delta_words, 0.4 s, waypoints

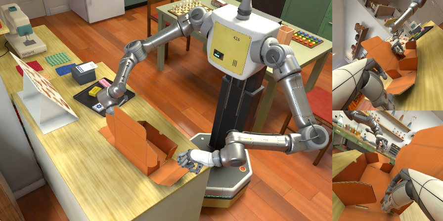R -146 1057 957, 21 96 -17, 44 -25 -86, 0, tips 19 44 122, 20 60 123, 7 49 67, -11 47 59. L 120 1015 762, -46 89 -2, 86 45 -24, 27, tips 15 -21 122, 17 -80 124, 7 -47 80, -11 -44 72. Camera 1096, 3 67 74, 100 -4 0

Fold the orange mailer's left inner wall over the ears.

R right 2 down 14 away 2 tipaway 1 tipright 2 open 1t501514494i502487492m500500501r500499501 L left 22 up 36 away 22 tipaway 1 tipleft 3 close 3t500497499i500500500m500500501r500500500
